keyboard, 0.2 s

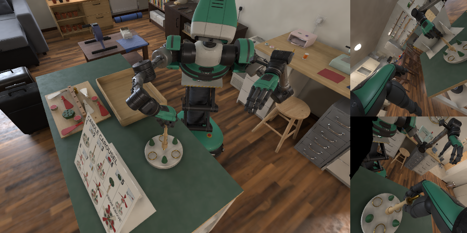R -25 619 509, -2 100 -1, 93 2 38, 6, tips 14 36 124, 24 58 126, 7 56 125, -10 43 57, -21 42 52. L 330 525 537, -9 90 -42, 70 35 62, 96, tips 15 12 123, 21 -106 124, 4 -106 125, -13 -107 122, -28 -104 102. Base. Camera 834, 2 74 67, 100 -2 0

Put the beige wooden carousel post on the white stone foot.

R> a1 e4 x6
